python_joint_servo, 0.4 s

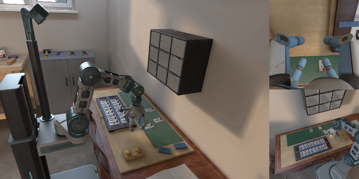R joints 67 -68 9 113 -1 56 -41, 470 -148 80, 2 1 -100, 74 67 2, 73, tips 0 -46 158, 45 0 157, 0 46 158, -46 0 157. Torso joints 510. Base. Camera 91 -989 775, 36 83 -43, 93 -37 4
arm.servo_j([1.173, -1.180, 0.165, 1.970, -0.012, 0.982, -0.717])
arm.gripper.move(0.073)
arm.move_thumb(0.000, -0.046, 0.158)
arm.move_index(0.045, 0.000, 0.157)
arm.move_middle(0.000, 0.046, 0.158)
arm.move_ring(-0.046, 0.000, 0.157)
torso.move(0.510)
base.move(0.000, 0.000, 0.000)

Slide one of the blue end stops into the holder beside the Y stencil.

arm.servo_j([1.166, -0.911, 0.382, 1.671, -0.034, 1.025, -0.903])
arm.gripper.move(0.074)
arm.move_index(0.046, 0.000, 0.157)
arm.move_middle(0.000, 0.047, 0.157)
